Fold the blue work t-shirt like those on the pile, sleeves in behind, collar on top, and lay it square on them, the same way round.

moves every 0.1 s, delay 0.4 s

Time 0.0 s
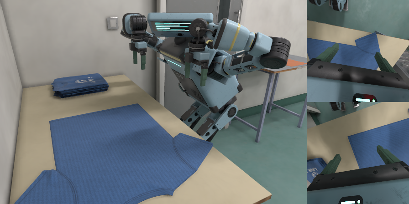C524 R479578541500600500537500407110e463540615 L542577477500600499538499408110e614545465

hold
R500502500500502500500 L500502499500501500500
R499506501500504500495 L501506498500503500495e502502500
R498509502500507500500 L502509496500504500500e504503501
R498511502500508500496 L502511495500505500496e505505500
R498512502500509500500 L502512495500506500500e505505501
R498513503500511500495 L502514494500507500495e506501504
R498515503500512500500 L503515493500507500500e507504502
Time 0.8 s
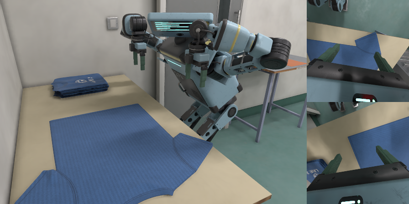C524 R479579541500600500535500406105e462541615 L542578477500600500536500407105e615546465

R497516503500513500495 L503516493500507500495
R497517503500514500500 L503518492500508500500
R497519504500515500495 L503519491500509500495
R497519504500515500500 L503520491499510500500
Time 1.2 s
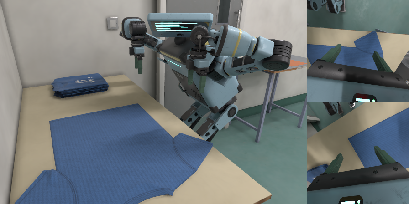C524 R478585543500600500518500402096e461542616 L543584474500600500527500404096e617548465

R497520504500516500494 L504521491499510500494
R497521503500517500500 L504521491500510500500
R497522504500517500494 L504522490500510500494
R496522504500517500500 L504522490500510500500
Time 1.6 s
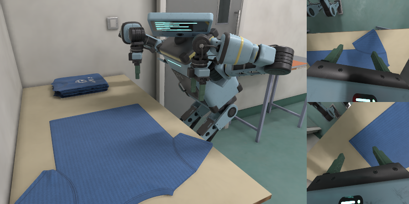C524 R477593544500600500497500400086e459544619 L545592470500600500514500401086e619553464

R496522504500517500494 L504522490500511500494
R497521504500517499500e497504504 L504522490500511500500
R497522504500517499495 L504522490500510500495
R496521504500517500500 L504522490499510500500
